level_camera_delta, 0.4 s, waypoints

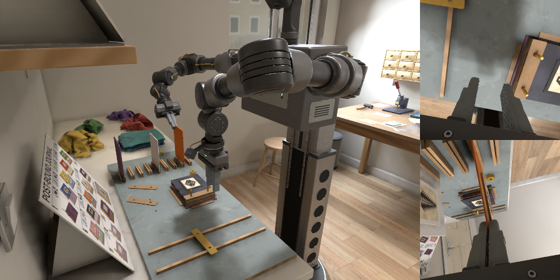R -162 373 1130, 38 56 -73, 89 0 46, 1. L 3 440 742, 0 100 0, -47 0 88, 31. Base. Camera 1371, 0 36 93, 100 1 0

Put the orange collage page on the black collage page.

R520500460489526468499 L500500500 B500500499
